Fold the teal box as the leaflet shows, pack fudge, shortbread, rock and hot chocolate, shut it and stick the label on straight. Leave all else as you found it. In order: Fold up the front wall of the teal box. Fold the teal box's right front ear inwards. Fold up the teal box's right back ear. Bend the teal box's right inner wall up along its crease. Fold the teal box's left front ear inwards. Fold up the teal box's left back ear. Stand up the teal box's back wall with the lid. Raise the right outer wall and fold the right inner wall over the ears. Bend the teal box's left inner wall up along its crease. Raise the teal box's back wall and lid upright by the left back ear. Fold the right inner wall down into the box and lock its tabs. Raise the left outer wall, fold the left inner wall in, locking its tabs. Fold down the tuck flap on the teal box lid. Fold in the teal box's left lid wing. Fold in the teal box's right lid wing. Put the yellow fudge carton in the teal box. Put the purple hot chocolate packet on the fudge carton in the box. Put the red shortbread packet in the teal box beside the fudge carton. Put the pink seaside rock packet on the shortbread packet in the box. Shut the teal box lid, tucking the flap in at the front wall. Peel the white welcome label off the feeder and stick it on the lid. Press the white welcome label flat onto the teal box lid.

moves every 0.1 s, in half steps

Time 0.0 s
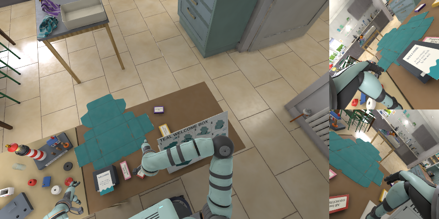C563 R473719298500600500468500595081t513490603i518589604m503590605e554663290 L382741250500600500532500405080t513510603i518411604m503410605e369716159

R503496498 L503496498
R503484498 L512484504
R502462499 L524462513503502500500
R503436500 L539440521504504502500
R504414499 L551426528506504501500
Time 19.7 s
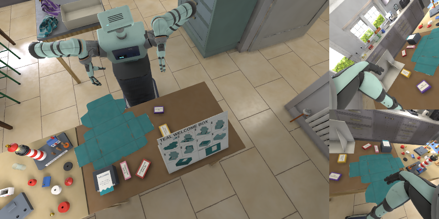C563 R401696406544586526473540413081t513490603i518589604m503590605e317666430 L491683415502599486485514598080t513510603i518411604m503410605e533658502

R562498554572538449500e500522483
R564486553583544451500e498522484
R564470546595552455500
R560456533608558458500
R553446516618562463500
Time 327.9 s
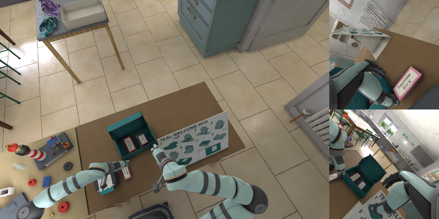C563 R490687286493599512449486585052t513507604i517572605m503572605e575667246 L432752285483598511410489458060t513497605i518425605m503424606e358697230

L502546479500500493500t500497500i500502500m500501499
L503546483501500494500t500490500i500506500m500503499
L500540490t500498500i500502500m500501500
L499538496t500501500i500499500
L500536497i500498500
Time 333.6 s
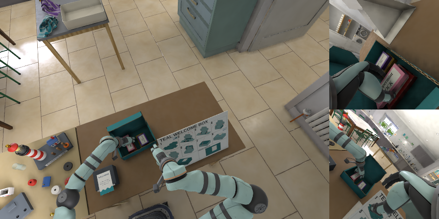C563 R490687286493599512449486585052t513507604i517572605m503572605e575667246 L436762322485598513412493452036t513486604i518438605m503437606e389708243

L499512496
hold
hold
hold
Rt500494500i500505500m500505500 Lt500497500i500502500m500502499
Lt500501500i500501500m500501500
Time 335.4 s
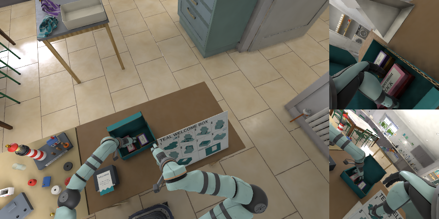C563 R490687286493599512449486585063t513501604i517577605m503577605e575668246 L436764322485598513412493452070t513502605i518420605m503419605e389709243

L499488496
L501470494
L505448487504500499500
L512428472512502499500
R485498503498500501500 L498426455516498498500
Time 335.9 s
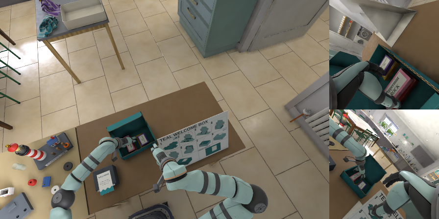C563 R490687286493599512449486585063t513501604i517577605m503577605e575668246 L437754320485597518412495453070t513502605i518420605m503419605e383704242

R461504518492500503500 L467438440515488494500
R434510534485502503500 L432458435510482486500
R411516548481504504500 L401478440500476483500e393486436
R399518554476504504500 L387490457492468479500e410492434
R394518555476502504500 L387496479488460472500
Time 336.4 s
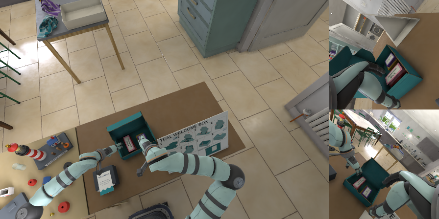C563 R471691296490599496451498587063t513501604i517577605m503577605e558670266 L418745306493597521424508436070t513502605i518420605m503419605e355697228

R394518555477502506500 L403502505488454469500
R395520557477504509500 L425508529489450466500
R398520557477504509500 L442520553489450466500
R397520558477504506500 L454532574488452469500
R399522561479504505500 L472546588490462475500
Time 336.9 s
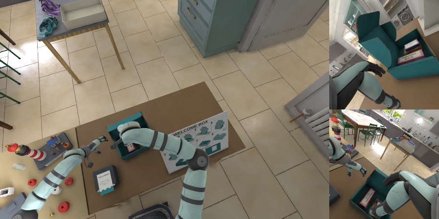C563 R442697312485595473453517587063t513501604i517577605m503577605e528675281 L399749316516598511464516408070t513502605i518420605m503419605e352703224

R404524568483504507500 L491558599495476482500
R417524573487504506500 L515552577497480485500
R435524578 L536528538497472485500
R454520567 L541498503496470488500
R470514548 L534480479499478491500
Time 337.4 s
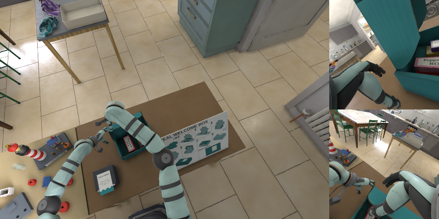C563 R421704332481591462454526585063t513501604i517577605m503577605e494679280 L403760333530595511491514401070t513502605i518420605m503419605e367710234

R484508526 L523480474499486496500e484476494
R496504508503500500500 L511488485e497486500
L504496495499498498500e504498502
L503498498
hold
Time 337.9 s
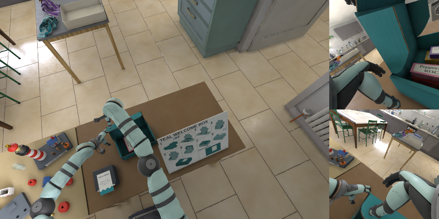C563 R419706337481591463454525585063t513501604i517577605m503577605e482677275 L406758330531594512497514401070t513502605i518420605m503419605e364706233

hold
hold
L504496495
hold
hold
hold
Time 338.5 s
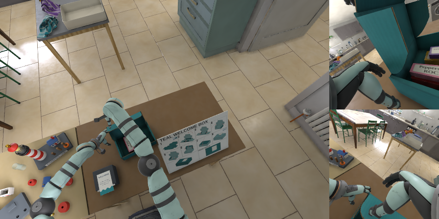C563 R419706337481591464454525585063t513501604i517577605m503577605e482677275 L406757329531594512497514401070t513502605i518420605m503419605e364706233

R506506491 L513506494
R506516491 L524514493
R507520493501500502500 L530518491
R509518489 L529518489
R515514472505500504500 L521510485
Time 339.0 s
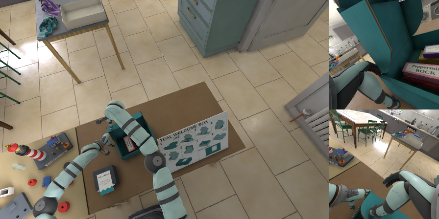C563 R420710336481591464454524585063t513501604i517577605m503577605e489681279 L412762328531594512497514401070t513502605i518420605m503419605e366708234

R525512456508500504500 L513500481
R534518444509500506500e603518521 L508496484
R535526439510500508500e597518512
R532534438510500508500
R530540442512500506500 Li500499500
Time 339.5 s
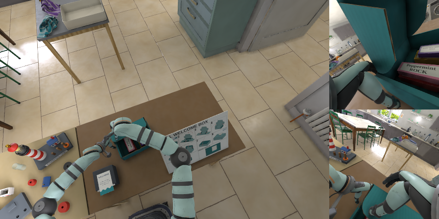C563 R427717322475593474454513588063t513502604i517577605m503577605e517687284 L413762326531594512497514401070t513502605i518420605m503419605e365708233

R529548448512498506500
R525556453509498506500
R520554462509500506500t499500500
R511546478508500504500
R505538489508500504500t499503500 L500498497
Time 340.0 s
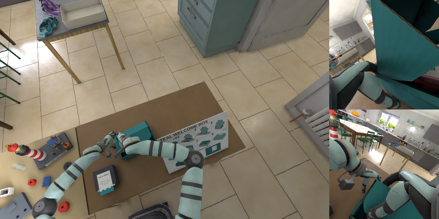C563 R433730312470594484453500588069t513497604i517577605m504579605e530694283 L414762326531594512497514401070t513502605i518419605m503419605e365708233

R500532497511500505500t499506501i501501500m499497501
R498528501515500507500t499506501 Li500501500
R498532504517500510500t499507501m499497501
R496534508514500510500t500506501i500498501m500498501
R494534512t500509501i499495500m500497500
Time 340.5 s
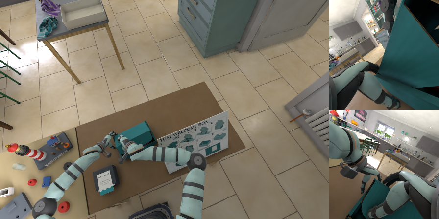C563 R433739312463593496453485587068t513497604i518577605m504579605e534703281 L414762326531594512497514401070t513502605i518419605m503419605e365708233

R490532514502500499500t500510501i499494500
R490528514
R495526511500500500500i500499500
R499526506503500500500
R500526500506502501500t501509501i500501501
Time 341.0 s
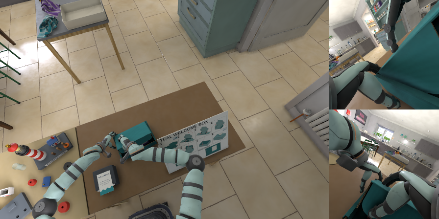C563 R431745314461592499453481586065t512498604i518572605m504578605e533708281 L414762326531594512497514401070t513502605i518419605m503419605e365708234

R500524497506502501500
R502522496504500502500t502507501i499503501m499498501
R502522496504500502500t502505501i499503500
R502518496503500500500t502507501i499501500
Rt502509501i499499500m499495501 Li500501501
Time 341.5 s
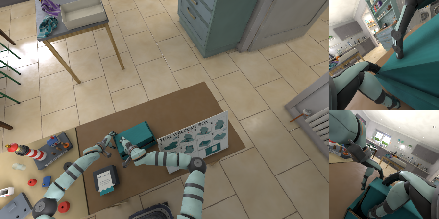C563 R432748313458590506454473585067t512498604i518574606m504580605e535714279 L414762326531594512497514401070t513502605i518419605m503419605e365708234

Rt500509501i500497500m499495501
R498506504496502498500
Rm499495500
Ri499498500 Li500502500
hold
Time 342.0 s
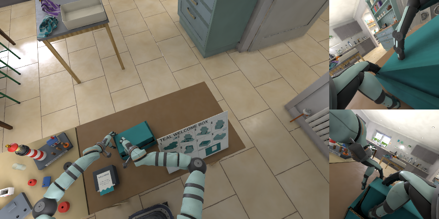C563 R432749313457590507454472585066t512498605i518573606m504581605e535714279 L414762326531594512497514401071t513502605i518418606m503419605e365708234

Li500502500
R500508500t501504500i500499500m500498500
R500512493495502496500t501500500i501500500m500500501
R502512489487502492500t500499500i500501500m500501500
R501506492479500488500t500499500i500501500
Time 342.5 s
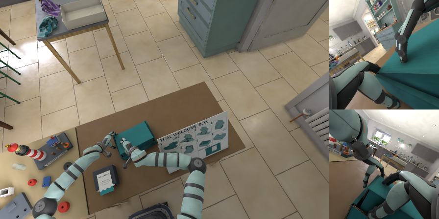C563 R433751311459591504455476586071t512496604i519575605m505584604e535714279 L414762326531594512497514401070t513502605i518419605m503419605e365708234

R501504494478500486500t500499500i500501500m500500501
R501504492479500488500t500498500i500502500m500500501
R501504494480500489500t501494500i500508501m499504501 Li500499500
R500504497481500491500t501496500i500511500m499503501
R500504497484498492500i499508499
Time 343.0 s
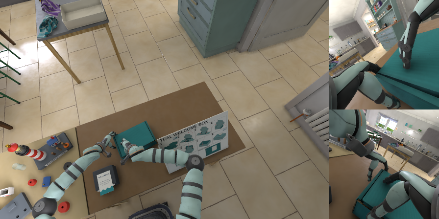C563 R433752310468594487453497588081t512491604i519584606m504588605e532708281 L414762326531594512497514401070t513502605i518419606m503419605e365708233

R499502498490498492500
R499504498494500495500e488492504
R499508498m499500501e491498501
R499512498497500500500
Rm498499501
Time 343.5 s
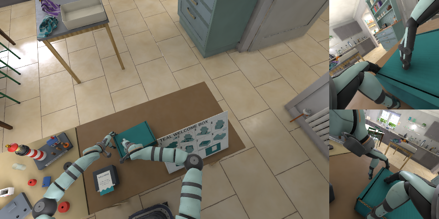C563 R434753309471594482453502588081t513491604i518587605m504590605e531706281 L414762326531594512497514401070t513502605i517419605m503419605e365708233

hold
Li501501500
R499510498m497498501
R503502493t500508501i500495501m498494501 Lt500496500i500499500m500505500
R507488485t500514501i500489501m499488501 Li500499500
R510468461503502498500t500513500i500489500 Lt500496500m500505500
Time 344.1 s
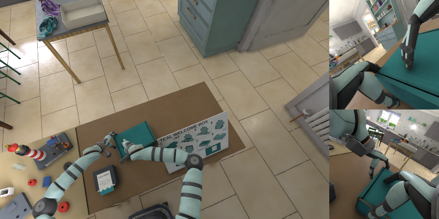C563 R434752308471594482453502588072t513498605i517581606m504585605e532706281 L413763326532594512497514401066t513499605i518418605m503422605e365708233

R510450431516506498500t500510500i500491499m500488500 Lt500496500m500505500
R507448402530506498500t500510499i500492499m500489499 Lt500496500m500505500
R499456381543506499500t500513500i500489500m500488500 Lt500496500m500505500
R490464382548494505500t500512500i500488500m500488500 Lt500496500m500505500
R485472398543472509500t500504500i500493500m500489500 Lt500496500m500505500
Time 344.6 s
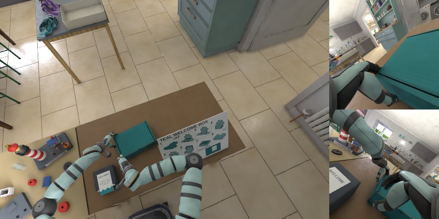C563 R435741284470595512455475586036t513516605i517564605m504566605e530704282 L414762326531594512497514401058t513494605i518418605m503429605e365708233

R477482416536458509500t500503500i500495500m500495500e487516499 L497490500m500499500
R471490428532452507500m500499500e490512500 L492474503t500497500m500499500
R463502426528472505500t501513497i500491498m500497499 L488452504t500497500
R455516415525510504500t500501500i500499500m500499500 L485434503t500496500
R449520411523540505500t501509498i500494499m500495499 L491428501503510505500
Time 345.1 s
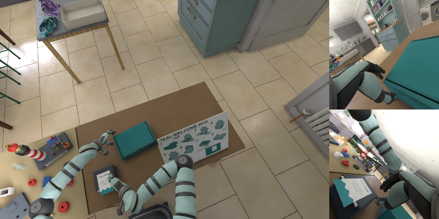C563 R426741263461587531439450562020t513524603i517556604m504559605e515717281 L411753327531594512497514401053t513489605i518418605m503429605e363703233

R451518417522554507500t500495501i500503501m500500501 L504432499510526515500t500497500
R462516429518552505500e389672346 L515448497516538523500t500497500
R474512445513544505500m500502500e427618355 L524466496520544528500
R486506466510530503500e459560407 L527482496521548529500t500497500
R497502485 L526490499521550529500t500497500
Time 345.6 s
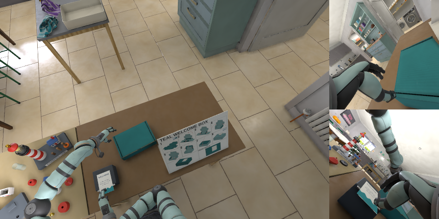C563 R416744248477579557470439573026t513520604i517558605m504559605e487754248 L414742327516597518459524412049t513485605i518418605m503429605e364699234

R500502497 L520494501518546526500
L516494498515536521500t499497500
L512492496510522515500
L507494495505510507500t500497500
Lt500497500
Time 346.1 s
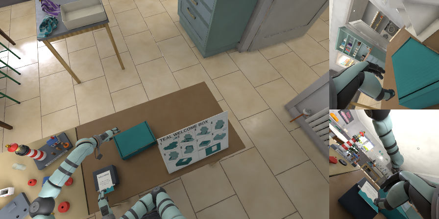C563 R416745247477579557470438573027t513520604i517559605m504559605e487755247 L417741328506596527433524430045t513481605i518418605m503429605e366702235

Lt500497500
Lt500497500
Lt500497500
Lt500496500
L502498499
Lt500497500
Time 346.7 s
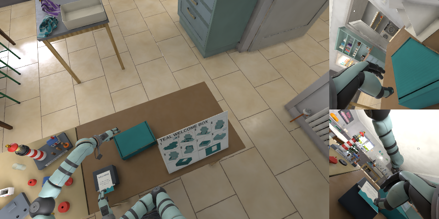C563 R416745247477579557470438573027t513520604i517559605m504559605e487755247 L417741328507596527433524430040t513476605i518418605m503429605e366702235

Lt500497500
hold
Lt500497500
Lt500496500
hold
Lt500496500
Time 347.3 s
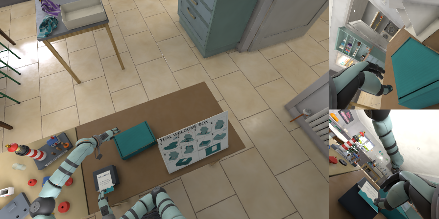C563 R416745247477579557470438573027t513520604i517559605m504559605e487755247 L417741328507596527433524430034t513470605i518418605m503429605e366702235

Lt500496500
Lt499496500
Lt499495500
Lt500498499i500502500m500501500
Lt501488495i500511501m500506500
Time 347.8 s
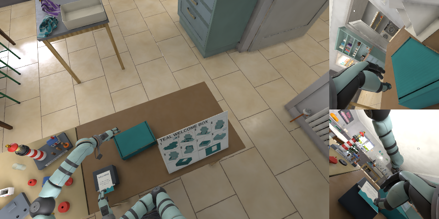C563 R416745247477579557470438573027t513520604i517559605m504559605e487755247 L417741328507596527433524430028t513465605i518418605m503429605e366702235

Lt500498500i500505500m500505500
Li500504500m500505500
Li500502499m500505500
Li500504499m500505500
Li500504500m500505500
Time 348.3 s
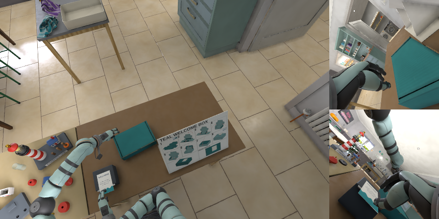C563 R416745247477579557470438573027t513520604i517559605m504559605e487755247 L417741328507596527433524430018t512463605i518426605m503436605e366702235

Li500506500m500505500
Li500506500m500505500
Li500505500m500505500
Li500505500m500505500
Li500505500m500505500
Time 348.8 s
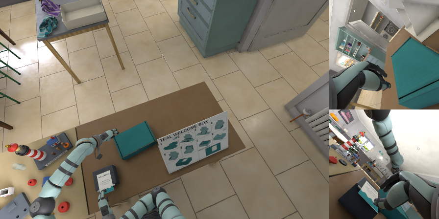C563 R416745247477579557470438573027t513520604i517559605m504559605e487755247 L417741328507596527433524430010t512463605i518435605m504445605e366702235

Li500505500m500505500
Li500505500m500505500
Li500504500m500505500
Li500504500m500505500
R502502499 Li500504500m500505500
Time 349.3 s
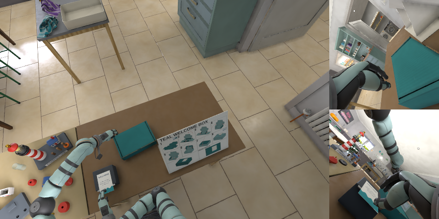C563 R416745247477579557470438573027t513520604i517559605m504559605e487755247 L417741328507596527433524430003t512463605i518442605m504452605e366702235

R502518499 Li500504500m500505500
R500530500e516506501 Li500504500m500505500
R496534505e517508500 Li500504500
R495530511e515502507 Li500504500
R496524515e510494515 Li500505500
